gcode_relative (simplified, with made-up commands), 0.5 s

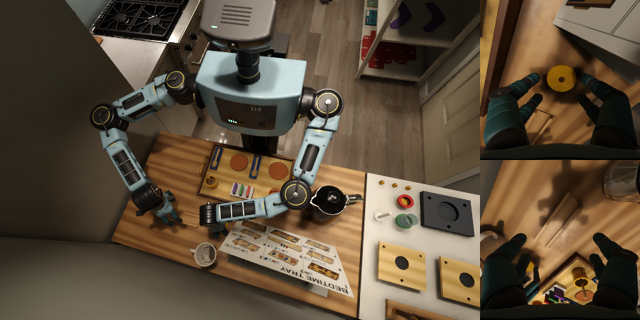R 444 -259 141, 0 0 -100, -78 -63 0, 97, tips 19 -57 131, 19 56 131, -19 57 131, -19 -57 131. L 445 -66 48, 0 0 -100, 88 48 0, 58, tips 18 37 131, 19 -37 131, -19 -36 131, -19 36 131. Base. Camera 522 135 1035, -36 -17 -92, -24 97 -9

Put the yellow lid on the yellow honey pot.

T1 G91 G1 X-0.3 Y2.0 Z0.2
T2 G91 G1 X0.3 Y2.4 Z0.3 A0.0 B0.0 C0.0 S57.2
